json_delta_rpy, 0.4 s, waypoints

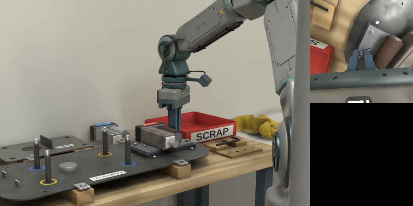R 615 -83 864, 0 0 -100, -60 80 0, 13. Camera -496 608 1192, 85 -49 -19, -49 -87 0

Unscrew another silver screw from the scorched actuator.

{"arm": {"position": {"x": -0.2, "y": 0.2, "z": -1.4}, "rotation": {"roll": 0.4, "pitch": -0.2, "yaw": 12.5}, "grip": 0.00}}
